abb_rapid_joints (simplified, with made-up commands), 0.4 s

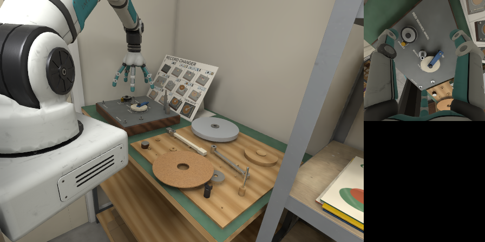R joints -28 53 60 0 66 137, 674 330 164, 0 0 -100, -32 -95 0, 158, tips 0 -89 147, 84 -27 146, 52 72 147, -53 73 146, -89 -29 144. Torso joints 755. Base. Camera -91 -349 436, 81 43 -41, 50 -86 8
MoveAbsJ [-28.2,53.3,60.1,0.0,66.2,136.6], v10, fine, tool0;
g_MoveTo 158.1;
Set_thumb [0.0,-89.2,146.6];
Set_index [83.6,-27.2,146.2];
Set_middle [52.0,71.8,146.6];
Set_ring [-52.9,72.8,146.3];
Set_little [-89.5,-29.1,144.5];
Set_torso [755.0];
Set_base [0.0,0.0,0.0];

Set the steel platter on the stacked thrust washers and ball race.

MoveAbsJ [-23.8,49.3,65.6,-0.1,64.9,132.2], v150, fine, tool0;
g_MoveTo 136.1;
Set_thumb [0.0,-81.7,146.5];
Set_index [68.2,-22.3,146.7];
Set_middle [41.7,57.2,146.7];
Set_ring [-42.5,58.2,146.8];
Set_little [-73.1,-23.8,146.4];
